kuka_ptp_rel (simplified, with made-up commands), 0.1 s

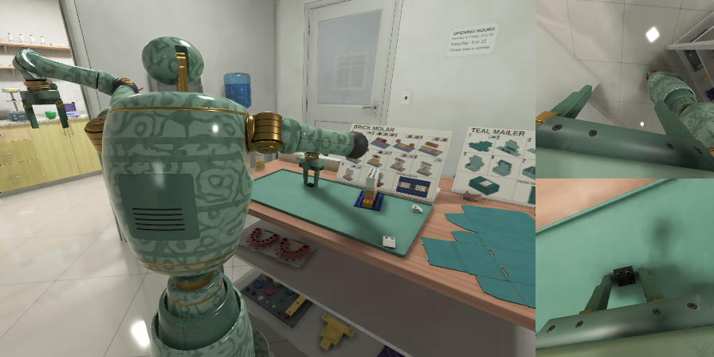R joints 68 69 -65 100 -134 102 40, 480 -414 19, 1 0 -100, -68 -73 0, 48. L joints 124 12 63 99 13 136 8, 252 580 335, 0 0 -100, 0 -100 0, 110. Torso joints 245. Base. Camera -642 -295 453, 94 7 -34, 7 -100 -2

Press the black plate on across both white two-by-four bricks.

R: GRIP(8.0)
